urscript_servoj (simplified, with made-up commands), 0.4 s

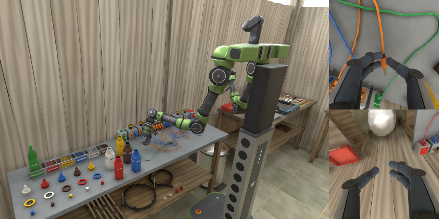R joints 24 12 131 -36 -104 -115, 484 -458 330, 42 -11 -90, 19 98 -3, 22, tips 0 -20 145, 12 19 147, -12 19 147. L joints 29 9 89 -37 -91 -94, 458 494 57, 10 -1 -100, -43 90 -5, 7, tips 0 12 143, 12 -11 146, -12 -12 146. Torso joints 757. Base. Camera -675 1283 902, 71 -60 -38, -63 -78 5
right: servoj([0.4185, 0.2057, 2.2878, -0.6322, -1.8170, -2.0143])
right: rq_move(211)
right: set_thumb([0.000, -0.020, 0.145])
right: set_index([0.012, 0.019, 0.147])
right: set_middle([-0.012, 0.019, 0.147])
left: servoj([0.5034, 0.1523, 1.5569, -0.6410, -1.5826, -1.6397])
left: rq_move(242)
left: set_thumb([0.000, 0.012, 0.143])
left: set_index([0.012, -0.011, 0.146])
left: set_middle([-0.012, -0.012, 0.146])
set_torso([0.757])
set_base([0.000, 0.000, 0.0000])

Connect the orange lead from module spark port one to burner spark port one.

right: set_index([0.012, 0.018, 0.147])
left: servoj([0.5043, 0.2486, 1.5052, -0.5740, -1.5599, -1.7638])
left: rq_move(255)
left: set_thumb([0.000, -0.003, 0.136])
left: set_index([0.012, 0.002, 0.140])
left: set_middle([-0.012, 0.001, 0.140])
